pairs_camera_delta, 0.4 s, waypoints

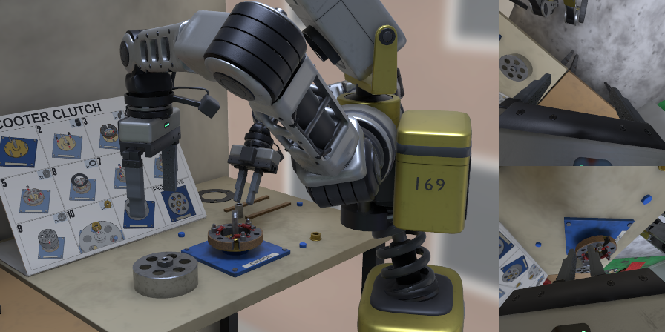R -12 75 1616, -24 94 -23, 89 12 -44, 22. L -138 43 1016, 1 96 28, -27 27 -92, 110. Base. Camera 618, -1 -96 -28

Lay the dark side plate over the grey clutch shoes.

R: position x=-25 y=-32 z=+122 rotation rx=+13.0 ry=+11.0 rz=-5.5 grip=+8 | base forward=+0 left=+0 turn_left=+0.0
